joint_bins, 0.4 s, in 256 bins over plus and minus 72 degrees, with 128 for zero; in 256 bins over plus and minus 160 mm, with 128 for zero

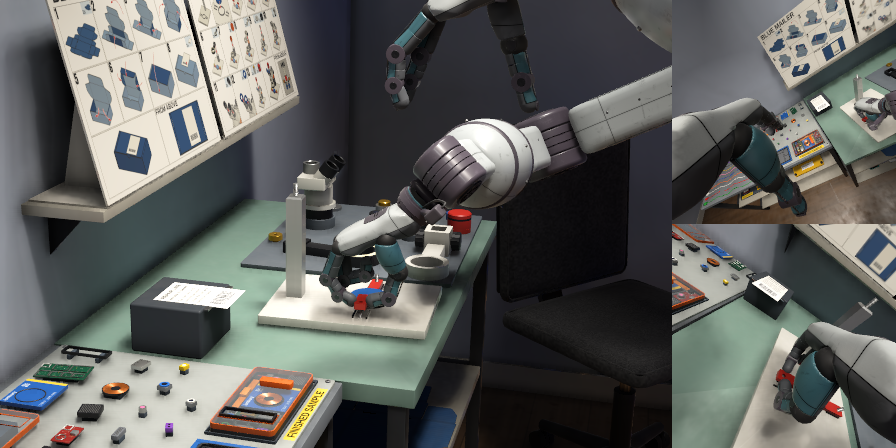R joints 90 15 -77 98 23 -90 77, 744 139 34, 5 0 -100, 100 -3 5, 5, tips 24 39 133, 27 73 136, 9 56 78. L joints 95 87 -35 123 85 -86 35, 567 445 426, 0 0 -100, -100 0 0, 119, tips 22 14 152, 30 -130 154, 6 -130 154. Torso joints 411. Base. Camera 436 1715 662, 21 -93 -30, -98 -22 1

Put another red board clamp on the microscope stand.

127 128 128 127 127 129 128 0 128 128 128 128 128 128 128 128 128 128 128 128 128 128 128 128 255 128 128 128 128 128 128 128 128 128 128 128 128 128
